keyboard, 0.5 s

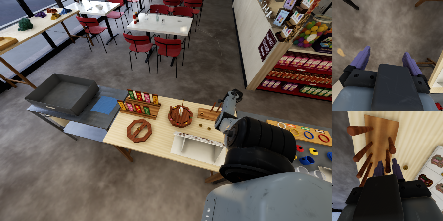R 486 856 589, 0 100 0, 11 0 -99, 27. L -175 732 -178, -17 98 7, 41 0 91, 94. Base. Head -66 55. Camera 992, 0 82 57, 100 0 0

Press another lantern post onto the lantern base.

R> r4 x27
